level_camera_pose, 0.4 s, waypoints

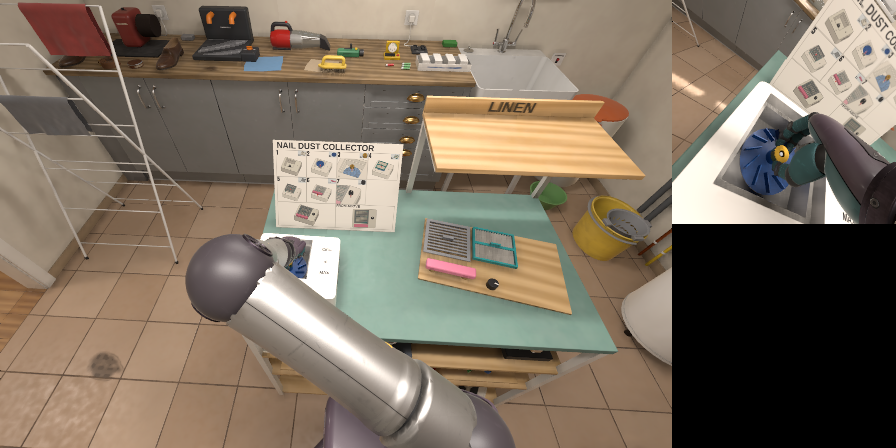R -143 791 513, -1 100 -2, 10 2 99, 18, tips 15 30 124, 25 64 125, 6 63 125, -10 43 56, -22 42 51. Base. Camera 847, 0 76 65, 100 0 0
R464698378499600498510502599018t500500500i500500500m500500500r500500500l500500500 B500500500

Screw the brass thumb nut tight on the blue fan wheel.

R464698378500600499587500549003t501519494i498492498m500493498
